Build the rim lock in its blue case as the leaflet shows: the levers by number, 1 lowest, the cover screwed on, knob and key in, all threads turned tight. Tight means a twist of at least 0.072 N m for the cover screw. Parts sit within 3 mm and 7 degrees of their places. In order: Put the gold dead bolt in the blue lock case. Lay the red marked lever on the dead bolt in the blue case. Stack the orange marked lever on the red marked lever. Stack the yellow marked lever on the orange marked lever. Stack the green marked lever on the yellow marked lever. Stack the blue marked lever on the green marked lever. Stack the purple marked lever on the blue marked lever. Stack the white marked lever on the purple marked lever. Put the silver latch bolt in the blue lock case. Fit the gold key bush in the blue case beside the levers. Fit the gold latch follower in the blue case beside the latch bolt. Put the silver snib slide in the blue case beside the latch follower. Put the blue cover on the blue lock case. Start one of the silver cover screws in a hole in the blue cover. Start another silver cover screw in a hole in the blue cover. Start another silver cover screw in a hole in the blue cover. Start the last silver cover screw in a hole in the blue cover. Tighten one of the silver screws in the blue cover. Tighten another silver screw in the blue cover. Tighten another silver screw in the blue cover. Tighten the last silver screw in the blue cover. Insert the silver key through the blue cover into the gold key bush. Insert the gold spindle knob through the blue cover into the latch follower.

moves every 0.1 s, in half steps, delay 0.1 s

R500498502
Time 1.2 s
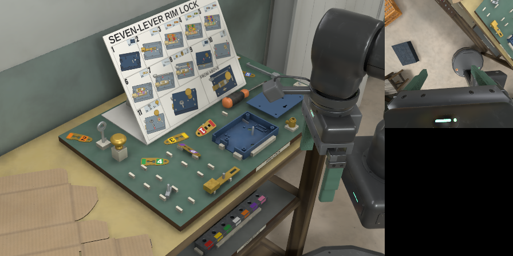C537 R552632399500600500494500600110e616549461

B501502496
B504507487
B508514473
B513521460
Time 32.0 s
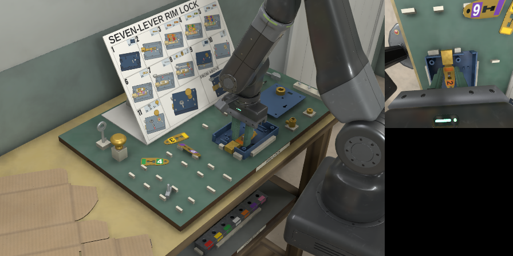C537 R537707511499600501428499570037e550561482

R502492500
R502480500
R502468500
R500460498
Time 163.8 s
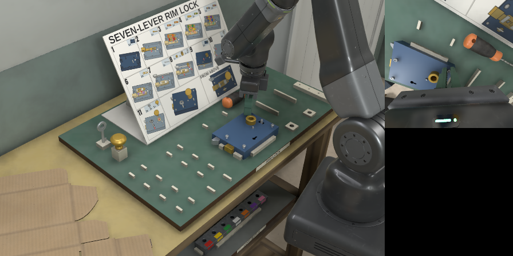C537 R544702537500600499553500585008e558562494

R500498498500620500500
R500498498500620500500
R500498498500618500500
R500498498502618500500
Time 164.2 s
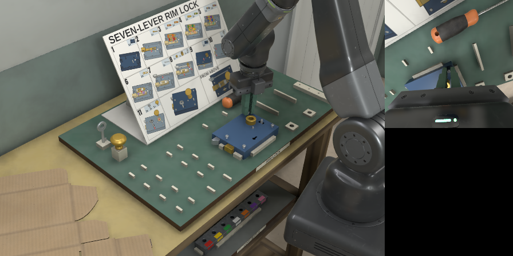C537 R544702537500600499599500512008e559562494

R500498498502620500500
R500498498500620500500
R500498498500620500500
R500498498500620500500
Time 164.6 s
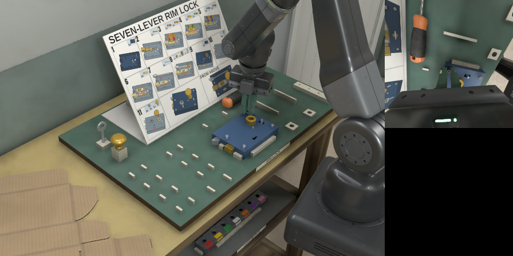C537 R544702537500600500571500430008e558562494

R500498498500618500500
R500498498500618500500
R500498498500620500500
R500498498500620500500
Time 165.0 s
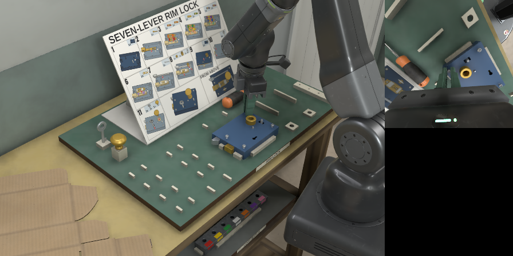C537 R544702537500600500489500401008e558562494

R500500498502620500500
R500500498502592500500
R500498498500544500500
R500498498500512500500
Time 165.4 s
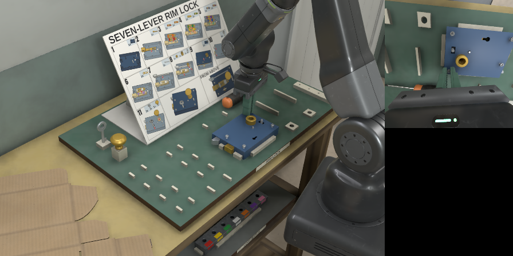C537 R544702537500600500440500420008e558562494

hold
hold
R500498498500500500510
R500498498500500500506
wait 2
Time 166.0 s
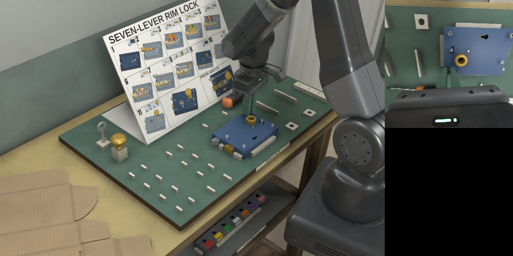C537 R544702537500600500440500420015e558562494

hold
hold
R502500498500472500500
R502500498500424500500
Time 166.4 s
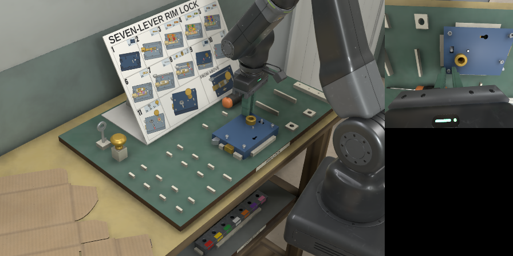C537 R544702536500600500447500415014e558562494

R500500498500392500500
R500498498500384500500
R500498498500382500500
R502498498500380500500
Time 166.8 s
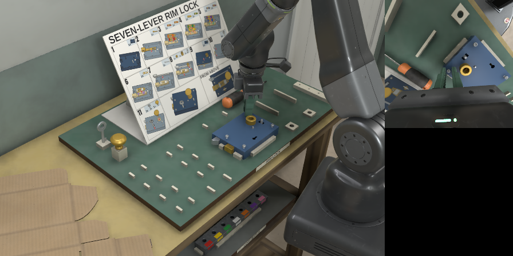C537 R544702536500600500538500408014e558562494

R502500498500380500500
R500500500498380500500
R500498500498380500500
R500498498500382502500
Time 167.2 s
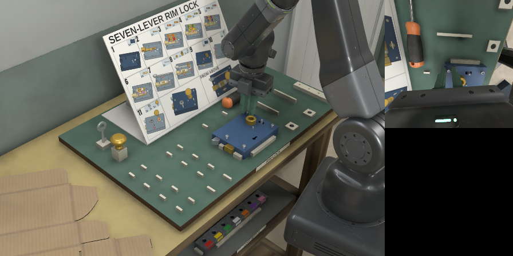C537 R544702537500600500596500473014e558562494

R502498496500382502500
R502500498500380500500
R500500498500380500500
R500498498500380500500
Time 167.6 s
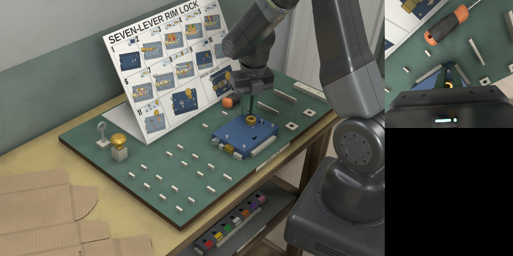C537 R544702536500600500588500548014e559562494

R500498498500380500500
R500498498500380500500
R500500498500382500500
R502498498500382500500
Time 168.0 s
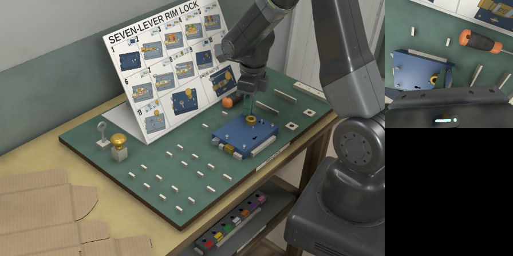C537 R544702536500600499506501600014e558562494

R502498498500380500500
R500498498500380500500
R500500498500380500500
R500500500500380502500
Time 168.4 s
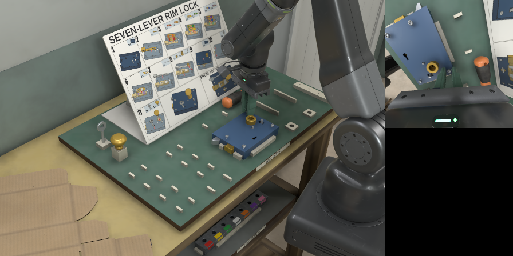C537 R544702536501600500425501566014e558562494

R502500498500408502486
R502498498500456500500
hold
hold
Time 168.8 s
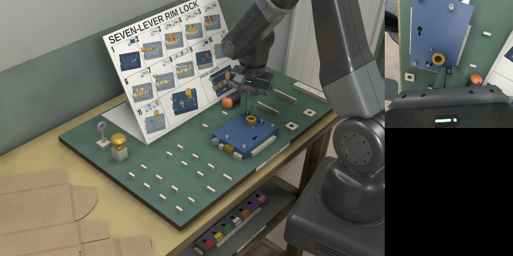C537 R544702536501600499409501540008e558562494

hold
hold
R500500498500526500500
R500500498502574500500
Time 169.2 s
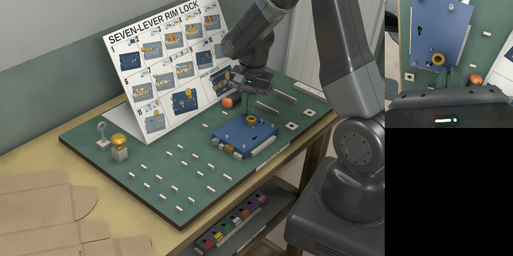C537 R544702536500600499416501554008e558562494

R500500498502608500500
R500500498500618500500
R500500498500620500500
R500500498500620500500
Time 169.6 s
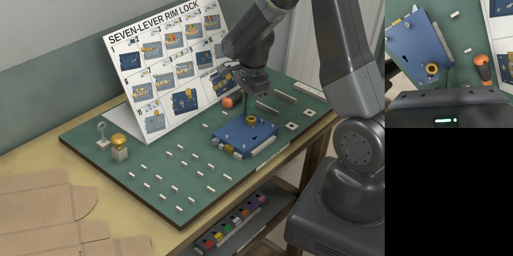C537 R544702537500600500477500597008e558562494

R500500498500618500500
R500500498500618500500
R500500498500620500500
R500500498500620500500
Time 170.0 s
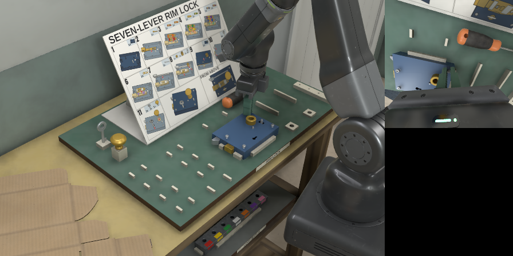C537 R544702537500600500570500571008e558562494

R500500498500620500500
R500500498500620500500
R500500498502620500500
R500500498502618500500
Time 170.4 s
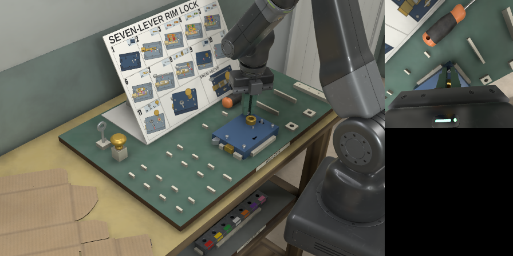C537 R544702537500600500599500489008e558562494

R500500498500618500500
R500500498500620500500
R500500498500620500500
R500500498500620500500
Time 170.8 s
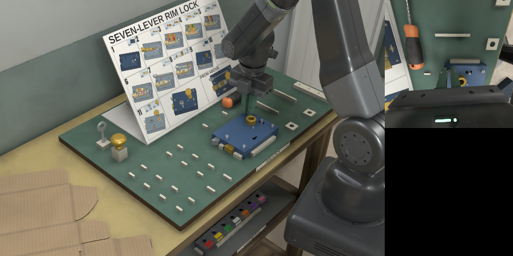C537 R544702537500600500563500422008e558562494

R500500498502620500500
R500498498502618500500
R500498498502618500500
R500500498500620500500
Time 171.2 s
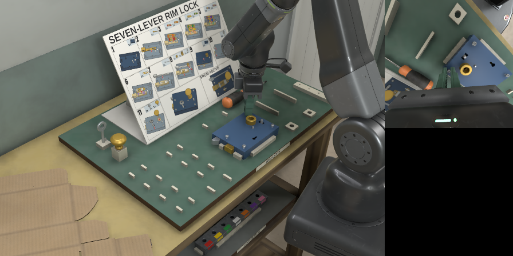C537 R544702537500600500468500405008e558562494

R500500498500594500500
R500498498500544500500
hold
hold
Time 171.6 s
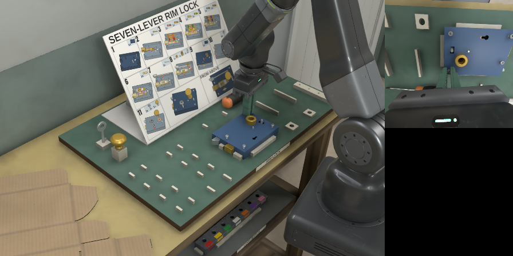C537 R544702536500600500441500420008e558562494

R500498498502500500510
R500498498502500500506
hold
hold
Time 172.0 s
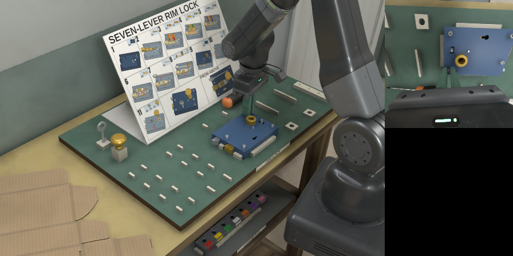C537 R544702536501600500440501420017e558562494

hold
hold
R500500498500492500500
R500500498500452500500
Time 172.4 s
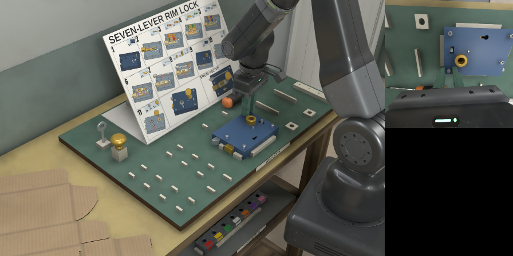C537 R544702536501600500446501416014e558562494

R500500500500406500500
R502498500500384500500
R502498498498382500500
R500498498498382500500
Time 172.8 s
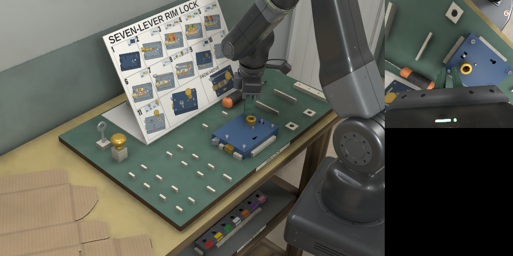C537 R544702537500600500527500404014e558562494

R500500498500380502500
R500500498500380502500
R502498498500382500500
R500498498500382500500
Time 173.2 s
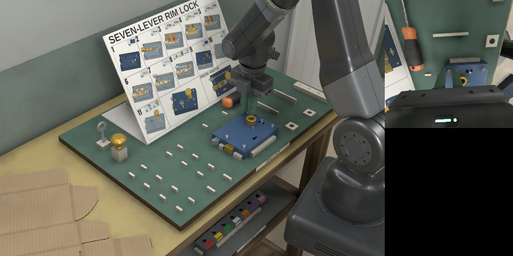C537 R544702537500600500587500451014e558562494

R500498498500380500500
R500498498500380500500
R502500498500382500500
R502500498500382500500
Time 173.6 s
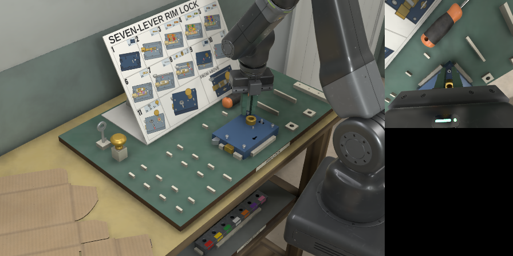C537 R544702536500600500593500538014e558562494

R500498498500380500500
R500498498500380500500
R500498498500380500500
R502500498500382500500
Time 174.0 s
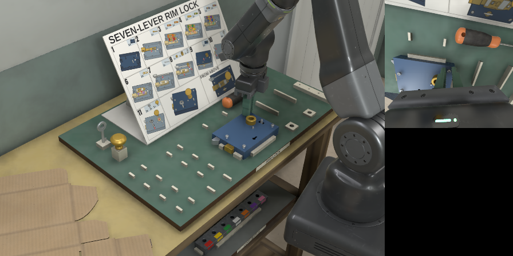C537 R544702536500600500517500599014e558562494

R502500498500382500500
R502498498500380500500
R500498498500380500500
R500498498500382500500
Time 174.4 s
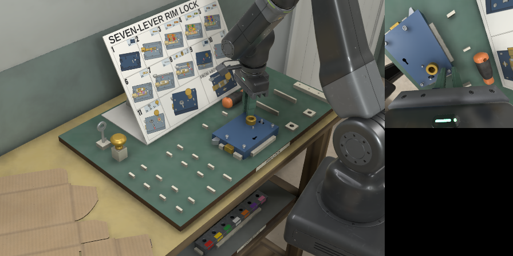C537 R544702536500600500443501582014e558562494

R500500498500390500486
R500498498500430502500
R500498498500474502500
hold
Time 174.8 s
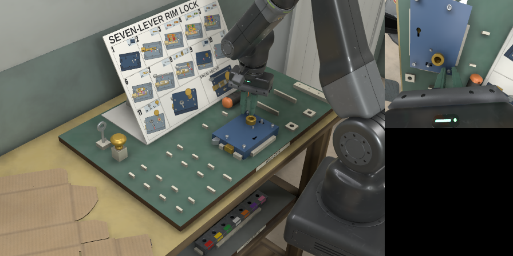C537 R544702536500600499409500541014e558562494

hold
hold
R502500500500508500500
R502500500500550498500
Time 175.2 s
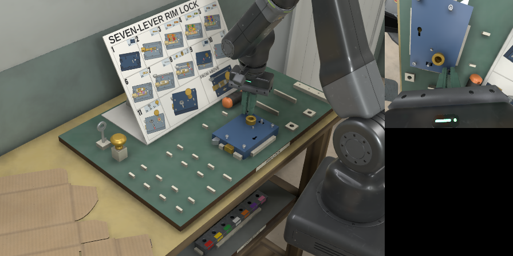C537 R544702536500600499410500543007e559562494

R502500500500596498500
R502500498502616500500
R502500498502618500500
R502500498500620500500
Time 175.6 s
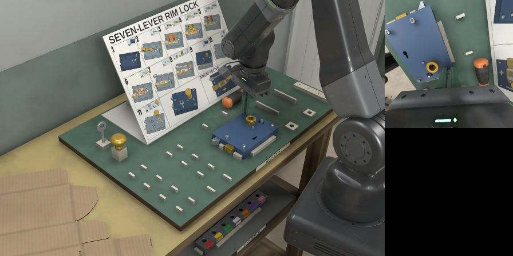C537 R544702536500600500467500594007e559562494

R502500498498620500500
R502500498498620500500
R502500498500620498500
R502500498500618498500
